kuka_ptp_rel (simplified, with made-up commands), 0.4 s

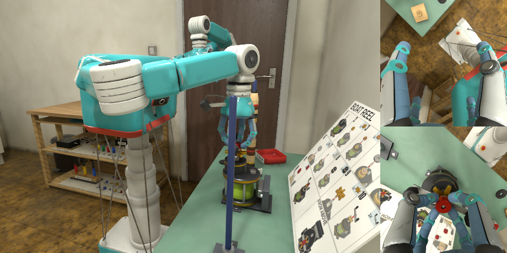R joints 73 60 -54 99 -91 100 155, 486 -274 167, -1 -1 -100, 21 98 -1, 25, tips 0 -20 122, 19 0 123, 0 19 123, -19 0 123. L joints 105 44 -55 123 -61 99 17, 275 84 307, 0 0 -100, 0 -100 0, 126, tips 0 73 123, 73 0 123, 0 -73 123, -73 0 123. Torso joints 364. Base. Camera 560 -841 372, -33 91 -27, 94 33 -2

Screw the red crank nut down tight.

R: PTP_REL {A1 0.77, A2 0.33, A3 0.00, A4 -0.06, A5 0.57, A6 0.40, A7 -47.93}
R: GRIP(22.8)
R: SET_middle({middle_x 0.0, middle_y -1.0, middle_z -0.4})
